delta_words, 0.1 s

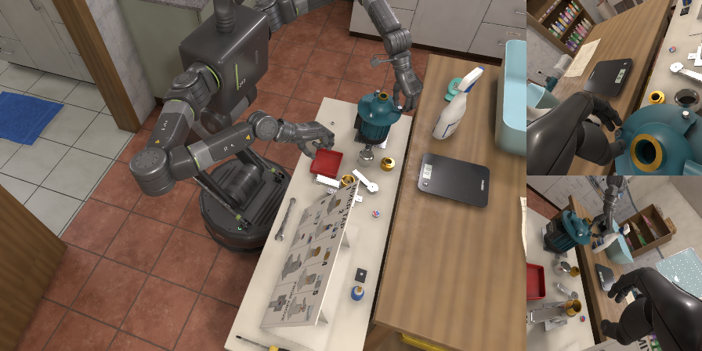R 130 912 717, 43 88 -18, 83 -31 47, 35, tips 15 22 124, 23 72 126, 6 72 125, -10 40 66, -21 39 59. L 440 1000 976, 0 100 0, -49 0 87, 20, tips 15 -29 124, 24 -64 125, 6 -64 125, -10 -40 66, -22 -39 59. Base. Camera 1976, -3 82 57, 100 4 0

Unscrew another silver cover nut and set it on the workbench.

R right 0 open 1t500499500m500500500r499500500l500499500 L right 1 down 1 cw 21 open 1t500500500i500501501m500500500r500500500l500500499 B500500500
